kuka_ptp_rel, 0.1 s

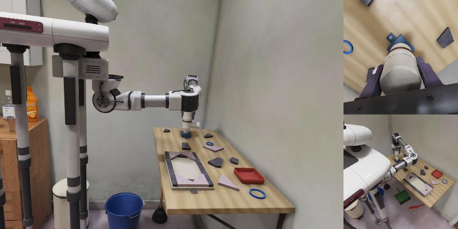R joints 21 93 -80 94 -86 100 -157, 723 231 130, 0 0 -100, -77 64 0, 58. Torso joints 665. Base. Camera 233 -1011 463, 29 93 -24, 96 -27 9

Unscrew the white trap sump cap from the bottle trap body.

GRIP(67.8)
